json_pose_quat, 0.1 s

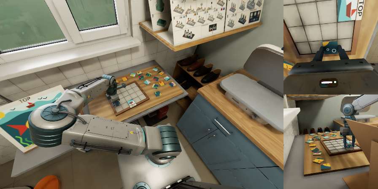R 466 160 888, 1 0 -100, -98 -19 -1, 47. Camera -6 124 1537, 57 -21 -79, -35 -94 0
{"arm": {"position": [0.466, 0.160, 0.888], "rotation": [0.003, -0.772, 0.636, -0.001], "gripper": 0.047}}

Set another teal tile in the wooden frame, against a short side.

{"arm": {"position": [0.465, 0.161, 0.880], "rotation": [0.004, -0.772, 0.635, -0.001], "gripper": 0.037}}
